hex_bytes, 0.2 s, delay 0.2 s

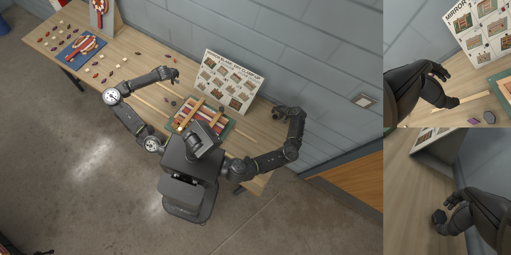R 565 1313 653, 0 100 0, -47 0 88, 43, tips 13 13 104, 20 68 105, 5 67 105, -8 34 56, -18 33 50. L -111 1127 811, 0 100 0, -34 0 -94, 46, tips 12 -10 105, 20 -69 105, 5 -68 106, -8 -34 55, -18 -33 50. Base. Camera 1355, 0 92 39, 100 0 0

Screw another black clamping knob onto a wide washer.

80480080880080080090B8018038008007FF8008008008008007FF7F18008008008008008008008008006DF800800800800800800800800800800800800800800800800800800
